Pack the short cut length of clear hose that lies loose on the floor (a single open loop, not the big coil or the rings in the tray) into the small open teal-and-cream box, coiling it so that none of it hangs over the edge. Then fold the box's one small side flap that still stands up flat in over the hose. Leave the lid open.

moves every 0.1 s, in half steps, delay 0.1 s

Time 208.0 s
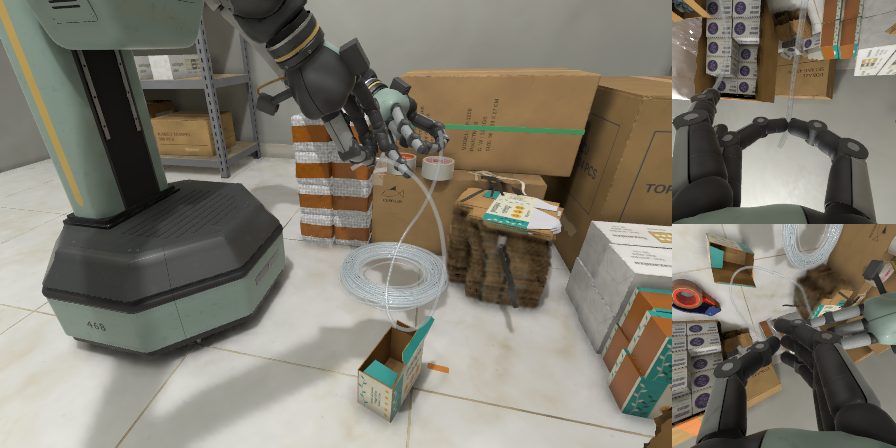C527 R508531365551581531513457590000t500487645i523498645m500504648r477501646e411459301 L538538388563544436571502570000t500513630i523422645m500497633r477423646e471518510

hold
hold
hold
hold
hold
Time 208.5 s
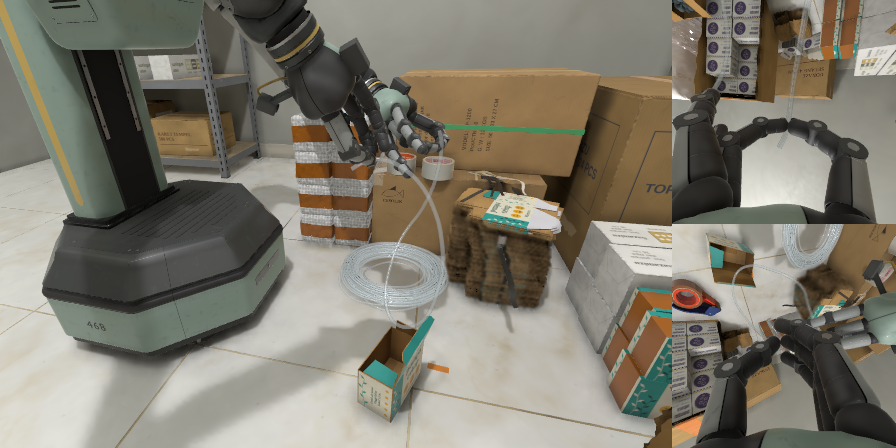C527 R508531365551581531513457590000t500487645i523498645m500504648r477501646e411459301 L538538388563544436571502570000t500513630i523422645m500497633r477423646e471518510

hold
hold
hold
R506498499496490500500 L499500503474502511500
R512498498491482500500 L499502503450506524500
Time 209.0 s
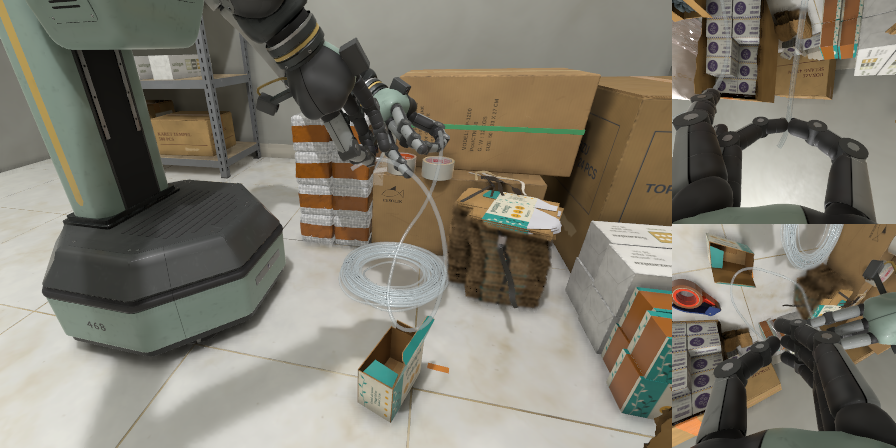C527 R508531365550581531513458590000t500487645i523498645m500504648r477501646e412459301 L538538387562543434571504570000t500513630i523422645m500497633r477423646e469519511

R514498497489480501500 L498506505443508530500t500491494m500514490
R512498498489480501500 L498506501446508531500t500489493m500516488
R513498495491480500500 L497508499450510533500t500488492m500518486
R512498498491480500500 L496510500454512533500t500487491m500520484
R512498496491480500500 L496510500460512530500t500486490m500522482
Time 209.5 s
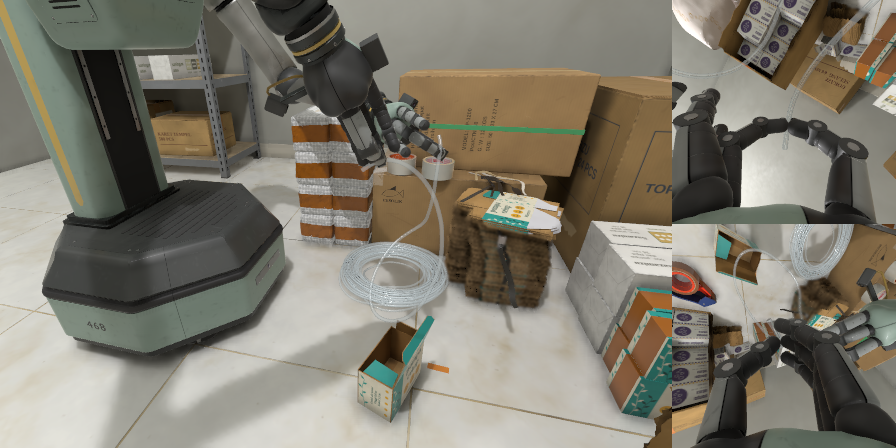C527 R512531363544584533495466594000t500487645i523498645m500504648r477501646e418458303 L538539387546521414566556550000t500513630i523422645m500497633r477423646e462524514

R512498496494480501500 L495512498463512529500t500484489m500523480
R512498496494480501500 L495514496467512527500t500487491i500501500m500519485r500501500
R509498495494482501500 L494516497472512524500t500491494i500502501m500513490
R509496495494482501500t500503499 L494516497477512521500i500501500m500513491
R509498495495482503500 L493516495481512519500
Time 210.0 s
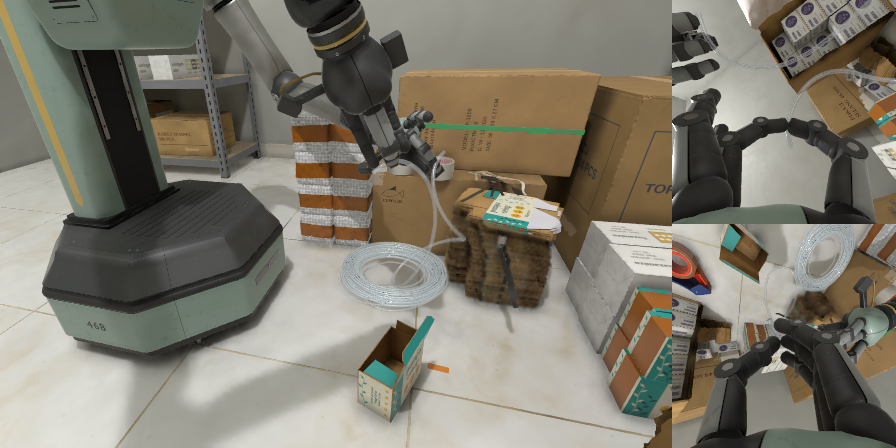C527 R514531362538586535479471594000t500487645i523498645m500504648r477501646e422457304 L536543386534505406553581524000t500513630i523423646m500497633r477424646e461525510

R510498497496482502500 L494518494485510515500i500499500r500499500
R507498496496482502500 L494518492490508512500
R506498494496482502500e519488510 L487520489494508510500i500499500
R507498496496482502500 L485526485498510508500
R507498496497482504500 L479534477502510508500
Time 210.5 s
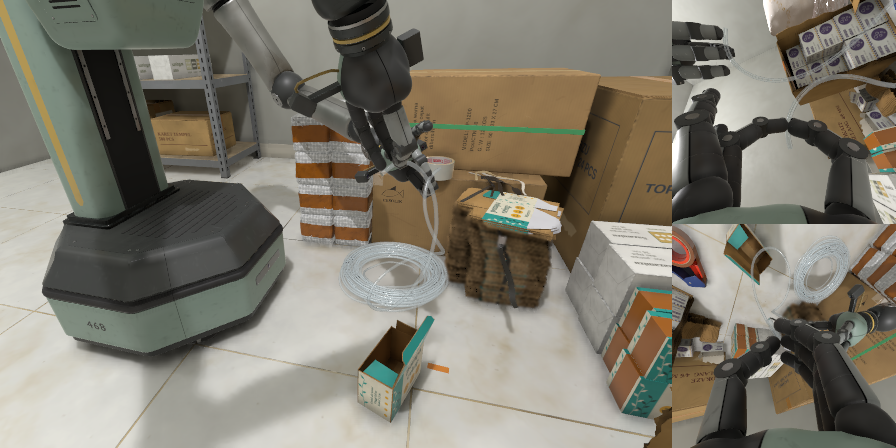C527 R517531361530588537464474590000t500487645i523498645m500504648r477501646e428455307 L534548384525497403542590509000t500513630i523422646m500497633r477423646e462525505

R506500494497480504500 L475538470506510511500
R506498494499480503500 L470540464509510513500
R506500494499480503500 L465544460512512514500
R506500494499480503500 L465546460514512513500
R506500494500482504500 L467546459515512512500m500514489
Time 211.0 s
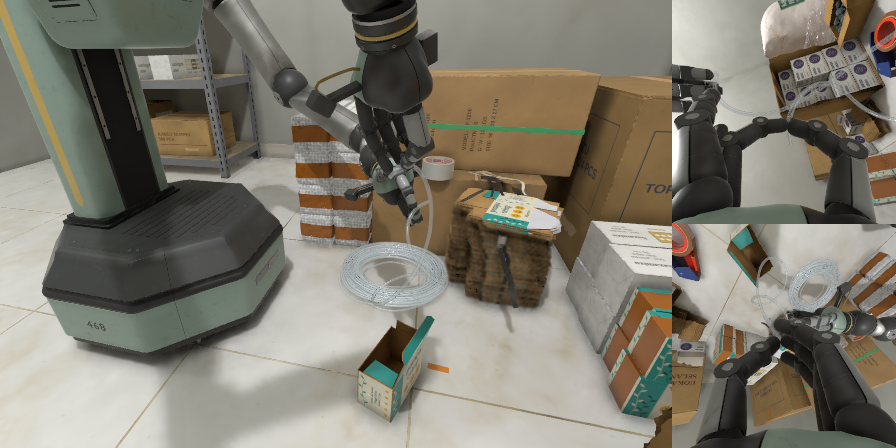C527 R518532359520589541449474582000t500487645i523498645m500503648r477501646e434453310 L526560375515505401533594510000t500513630i523423646m500497633r477423646e465523496

R504500495500484504500 L467542459518512513500m500513491
R505502497502484504500 L469540462518512513500m500514489
R505500497501486502500 L471534468519512510500t500490493m500516488r500500499
R503500496501490502500 L476528472519510510500t500491494m500514489
R502500499503492501500 L483520480516510509500t500490493m500516488
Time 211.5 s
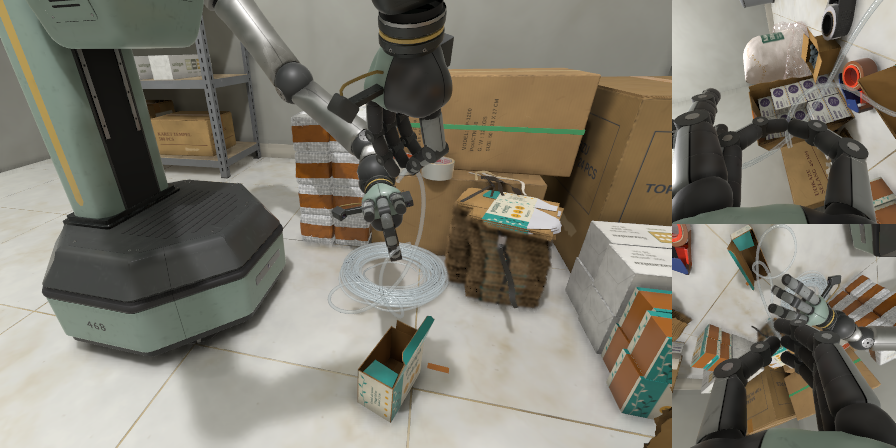C527 R520532358510589544437471573000t500487645i523498645m500503648r477501646e441452314 L518572364503522402525594522000t500513630i523423646m500497633r477423646e469519484

R502502499503496501500 L489514488515508508500t500490494i500501500m500515489
R500502500503498501500 L496506493515508503500t500491494m500514489
R500502500 L498502496515508499500t500492495m500513491
R500502500504500498500 L502500499517508493500i500499499
R499502503504502495500 L500500500517510489500
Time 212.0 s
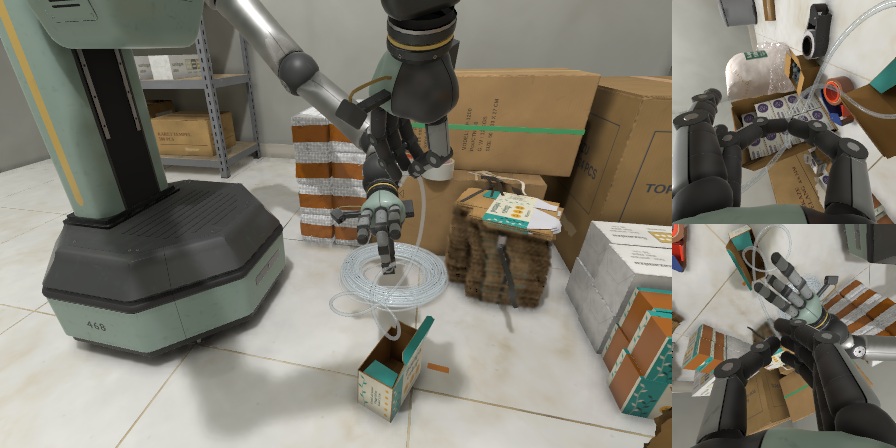C527 R521533357508588547435469569000t500487645i523498645m500503648r477501646e442452316 L515577361493537407523591535000t500513630i523424646m500497633r477423645e475512477

R498502501504502495500 L500500500517510484500
R500502500503502496500 L499500498517512482500
R501502502503504494500 L500500500519512476500
R499502503505506493500 L501498497520514474500
R498504501505506493500 L501500497519516472500
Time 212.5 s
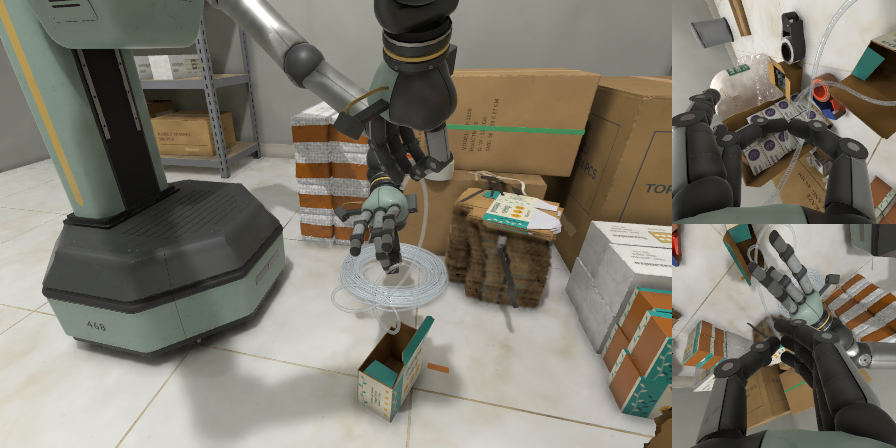C527 R521535357513585550435469570000t500487645i523498645m500503648r477501646e438455313 L515578361492554416543578546000t500513630i523423645m500497633r477423645e478508476

R498504501505508493500 L503498496520518469500t500491494m500514489
R499504503505510493500 L502500499522518465500t500492495m500513491
R499502503505510493500 L503496496522520465500
R497504504506512490500 L504498498524522465500
R498504501506512490500 L504498498523522467500t500491494m500514489
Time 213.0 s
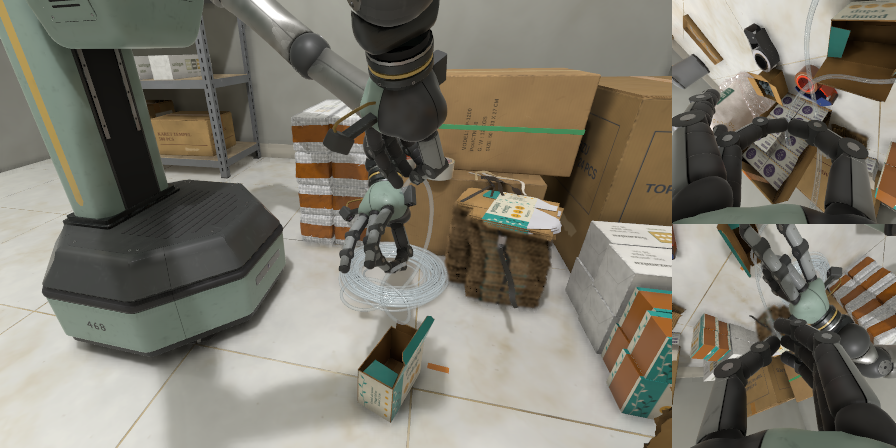C527 R521536358523582553439470573000t500487645i523498645m500503648r477501646e431459309 L516579360498571429571551549000t500513630i523423645m500497633r477423645e483501472

R498502501504508495500 L501498497514514479500t500492495m500513491
hold
hold
hold
hold
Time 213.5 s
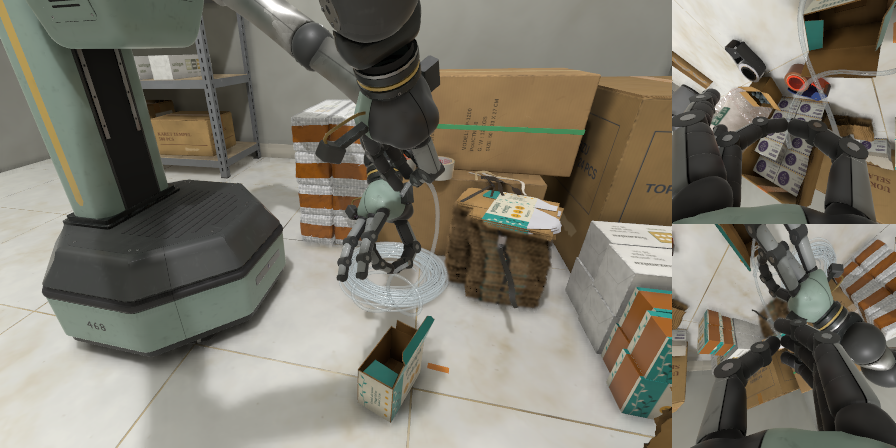C527 R521537358528580554442470576000t500487645i523498645m500503648r477501646e429460308 L517579360502577436581537546000t500513630i523423645m500497633r477423645e483499470

hold
hold
hold
hold
hold
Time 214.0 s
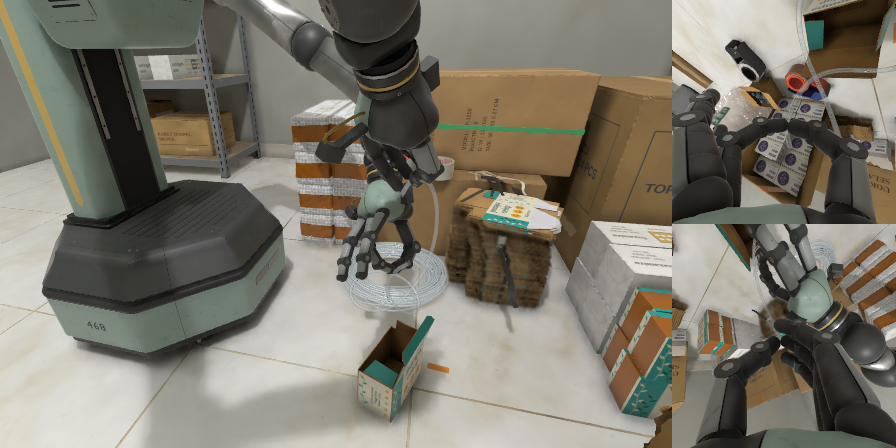C527 R521537358528580554442470576000t500487645i523498645m500503648r477501646e429460307 L517579360502577436581537546000t500513630i523423645m500497633r477423645e483499470

R498498501499500498500 L497496504501500502500
R497500499500502491500 L487496509503500510500
R496500497500506487500 L476496515504500516500
R495500496499508485500 L473496517506500520500
R495500496499506485500 L474498516506500520500
R495500496499506485500 L476498515505500518500
